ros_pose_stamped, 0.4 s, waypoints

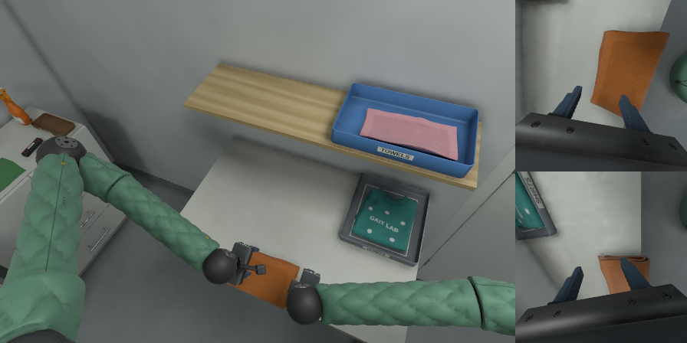R 509 -38 123, 48 11 -87, -88 1 -48, 67. L 509 144 123, 48 -11 -87, -87 0 -49, 68. Base. Camera 210 -90 1072, 53 31 -79, 42 -90 -7
right_pose: {position: {x: 0.5092, y: -0.0377, z: 0.1232}, orientation: {x: -0.691, y: 0.676, z: -0.139, w: 0.213}}
right_gripper: {position: 0.0675}
left_pose: {position: {x: 0.5091, y: 0.1438, z: 0.1230}, orientation: {x: -0.673, y: 0.694, z: -0.215, w: 0.139}}
left_gripper: {position: 0.0677}
base: {forward: 0.0000, left: 0.0000, turn_left: 0.000}

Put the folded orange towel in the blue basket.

right_pose: {position: {x: 0.4405, y: 0.0229, z: 0.0460}, orientation: {x: -0.675, y: 0.648, z: -0.208, w: 0.285}}
right_gripper: {position: 0.0745}
left_pose: {position: {x: 0.4409, y: 0.1993, z: 0.0462}, orientation: {x: -0.645, y: 0.676, z: -0.290, w: 0.206}}
left_gripper: {position: 0.0746}
base: {forward: 0.0001, left: 0.0000, turn_left: 0.000}
